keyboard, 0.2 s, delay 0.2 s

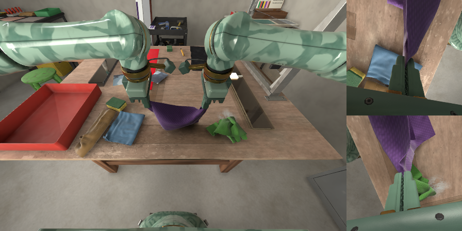R 112 293 296, 0 99 12, 0 -12 99, 2. L -91 290 297, 1 99 13, -1 13 -99, 2. Base. Head 0 50. Camera 497, 0 77 64, 100 0 0

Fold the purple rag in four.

R> d2 r30 w5 i2 x2 L> a2 r31 w4 i2 x2
